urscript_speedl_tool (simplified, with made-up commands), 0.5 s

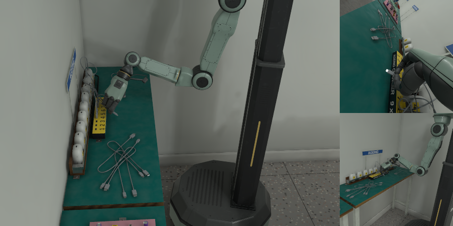R -240 1069 1582, -37 93 -4, -21 -12 -97, 0, tips 22 47 129, 25 64 131, 8 53 76, -13 51 68. Base. Camera 1114, 2 56 83, 100 -4 0

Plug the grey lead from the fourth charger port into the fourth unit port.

speedl(in_tool([-0.035, 0.005, -0.058, 0.00, -0.16, -0.03]), a=5)
rq_move(255)
set_thumb([0.000, 0.000, 0.000])
set_index([0.000, 0.000, 0.000])
set_middle([0.000, 0.000, 0.000])
set_ring([0.000, 0.000, 0.000])
set_base([0.000, 0.000, 0.000])
